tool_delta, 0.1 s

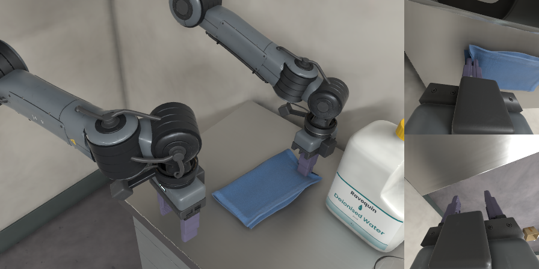R -33 569 391, 0 100 0, 60 0 -80, 58. L 262 682 620, -4 100 -4, -79 -5 -61, 3. Base. Camera 1521, 1 68 73, 100 -2 0

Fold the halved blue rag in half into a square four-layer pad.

R500500500500500500500 L499502501500500500499 B500500500
